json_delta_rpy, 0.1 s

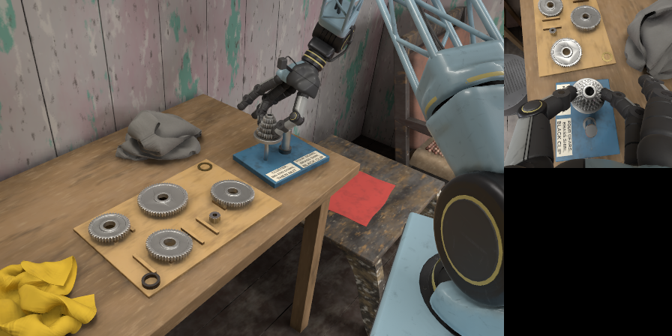R 564 -529 890, 32 54 -78, 86 -51 0, 39, tips 0 -31 175, 30 96 176, 0 31 178, -30 95 176. Camera 170 457 1483, 33 -75 -57, -90 -44 5

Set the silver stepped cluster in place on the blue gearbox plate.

{"arm": {"position": {"x": 0.6, "y": 0.3, "z": -2.3}, "grip": 0.16}}
